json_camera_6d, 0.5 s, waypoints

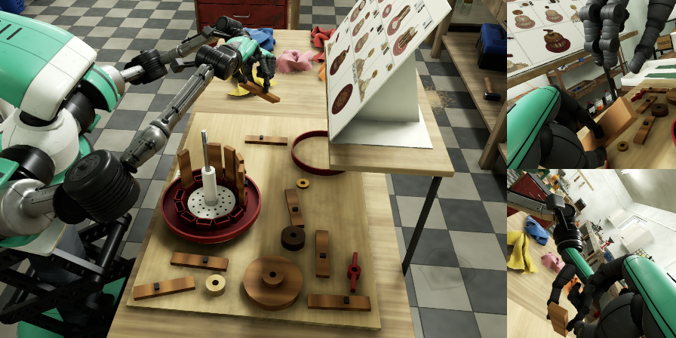R -21 -246 1073, 30 33 89, 11 -94 32, 35, tips 15 22 125, 23 71 125, 7 71 125, -10 40 66, -21 39 60. L 18 -217 1167, 13 99 7, -69 4 72, 13, tips 15 -28 124, 16 -67 126, 6 -45 63, -10 -43 56, -22 -42 51. Base. Camera 826, -1 -75 -66
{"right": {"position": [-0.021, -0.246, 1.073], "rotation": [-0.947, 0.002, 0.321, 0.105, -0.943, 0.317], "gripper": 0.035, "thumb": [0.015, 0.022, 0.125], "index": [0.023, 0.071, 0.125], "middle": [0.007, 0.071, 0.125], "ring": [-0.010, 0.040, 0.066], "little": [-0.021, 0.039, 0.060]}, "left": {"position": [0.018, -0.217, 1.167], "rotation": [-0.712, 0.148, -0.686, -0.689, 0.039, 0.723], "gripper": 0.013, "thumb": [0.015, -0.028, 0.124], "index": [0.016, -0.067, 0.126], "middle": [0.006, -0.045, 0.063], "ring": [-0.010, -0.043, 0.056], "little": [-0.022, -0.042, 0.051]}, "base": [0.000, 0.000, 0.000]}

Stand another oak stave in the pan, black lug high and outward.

{"right": {"position": [-0.015, -0.246, 1.085], "rotation": [-0.936, -0.014, 0.352, 0.124, -0.948, 0.292], "gripper": 0.034, "thumb": [0.015, 0.022, 0.125], "index": [0.023, 0.071, 0.125], "middle": [0.007, 0.071, 0.125], "ring": [-0.010, 0.040, 0.066], "little": [-0.021, 0.039, 0.060]}, "left": {"position": [0.032, -0.223, 1.153], "rotation": [-0.653, 0.110, -0.750, -0.743, 0.101, 0.662], "gripper": 0.000, "thumb": [0.017, -0.039, 0.121], "index": [0.017, -0.056, 0.123], "middle": [0.006, -0.045, 0.062], "ring": [-0.011, -0.042, 0.056], "little": [-0.022, -0.042, 0.050]}, "base": [0.000, 0.000, 0.000]}
